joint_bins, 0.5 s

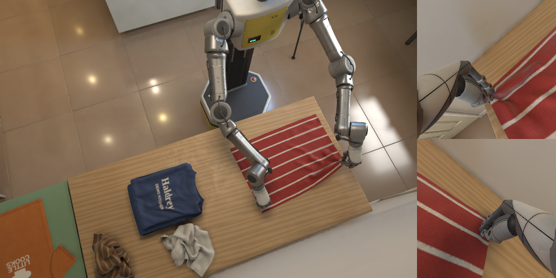R joints 57 30 -59 45 46 -40 35, 864 -297 818, 3 0 -100, 100 0 3, 0, tips 18 49 134, 27 57 136, 6 51 135, -11 55 132. L joints 59 25 -48 55 42 -57 28, 852 185 882, -5 1 -100, -99 16 5, 0, tips 17 -42 135, 28 -53 135, 6 -57 136, -11 -51 131. Torso joints 772. Base. Camera 961 -651 2459, -30 13 -94, 39 92 0

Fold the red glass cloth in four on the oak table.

135 124 128 116 142 126 113 126 125 104 130 128 148 129 128 146 128 128 145 127 128 128 128 128 128 128 128 0 128 128 128 128 128 128 128 128 128 128 128 128 128 128 128 128
